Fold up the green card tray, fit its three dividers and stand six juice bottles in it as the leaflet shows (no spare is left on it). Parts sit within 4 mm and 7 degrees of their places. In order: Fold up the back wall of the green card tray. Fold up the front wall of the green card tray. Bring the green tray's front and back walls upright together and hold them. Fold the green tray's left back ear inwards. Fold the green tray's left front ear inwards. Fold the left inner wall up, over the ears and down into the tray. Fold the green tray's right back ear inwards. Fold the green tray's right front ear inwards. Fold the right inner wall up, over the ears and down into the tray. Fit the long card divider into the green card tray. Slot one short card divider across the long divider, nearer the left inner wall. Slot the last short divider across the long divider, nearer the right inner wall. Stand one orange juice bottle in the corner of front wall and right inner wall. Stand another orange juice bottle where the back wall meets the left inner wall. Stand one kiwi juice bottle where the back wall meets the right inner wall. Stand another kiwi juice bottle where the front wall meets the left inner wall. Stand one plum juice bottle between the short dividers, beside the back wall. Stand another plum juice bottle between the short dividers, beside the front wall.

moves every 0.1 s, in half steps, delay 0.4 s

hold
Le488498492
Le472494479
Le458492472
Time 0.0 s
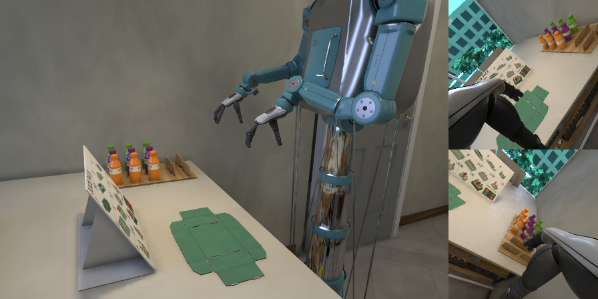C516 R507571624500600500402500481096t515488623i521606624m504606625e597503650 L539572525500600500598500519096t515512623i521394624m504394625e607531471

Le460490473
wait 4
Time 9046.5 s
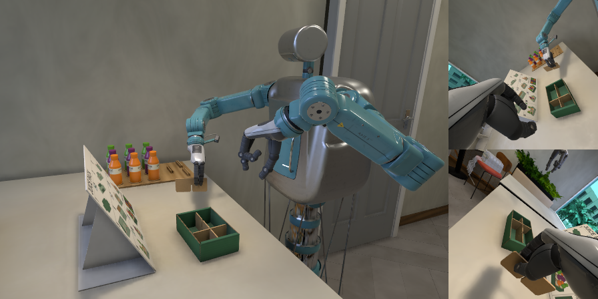C516 R481610523501600493511493401000t515540624i521554625m505554625e485556620 L521560419485598512577520439017t515476624i515430625m506457574e604552412

R529502407499474502500
R522500430497480501500
R512500459498488499500
R504500482
hold
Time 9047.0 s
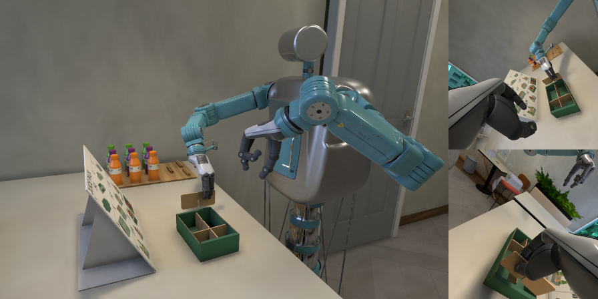C516 R490610493504600493539492408000t515540624i521554625m505554625e483559588 L521560419485598512577520439017t515476624i515430625m506457574e604552412

R500500500499500502500
hold
hold
R500508504496502498500
R498518508494502499500
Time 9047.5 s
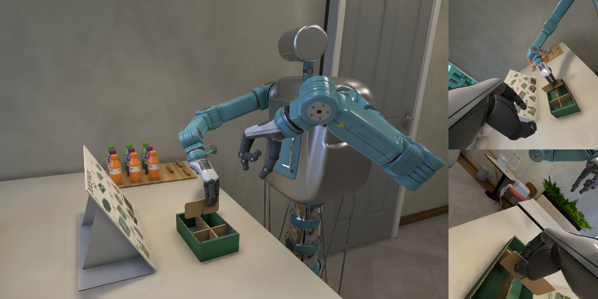C516 R493610483504600493548492413000t515540624i521554625m505554625e486560577 L521560419485598512577520439017t515476624i515430625m506457574e604552412

R498526508
R499528502498500499500
R501536498
R501542498
R500546500
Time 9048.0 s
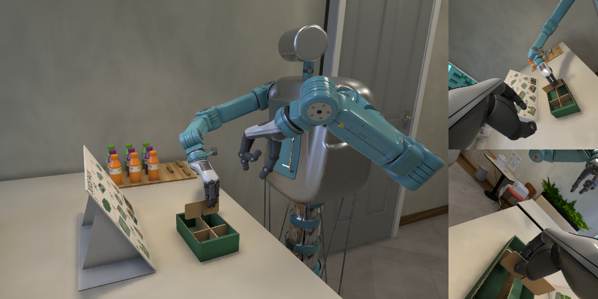C516 R493612484504599490547490412000t515540624i521554625m505554625e486561578 L521560419484598512577520439017t515476624i515430625m506457574e604552412

R499548502
R499542502e509514496
R500532500t502509497m500496498
R501518498
R500508500
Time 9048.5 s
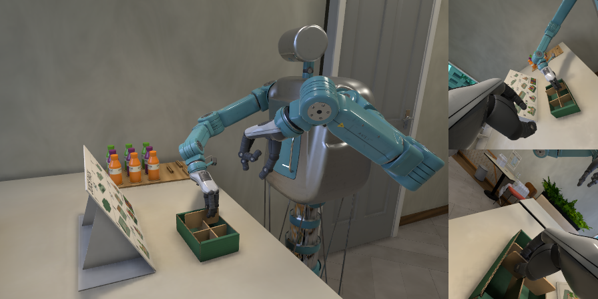C516 R493622484505599490547489413000t515540624i521554625m505554625e488567578 L521560419485598512577520439017t515476624i515430625m506457574e604552412

hold
hold
hold
hold
Rt501506498i500496498m500498499
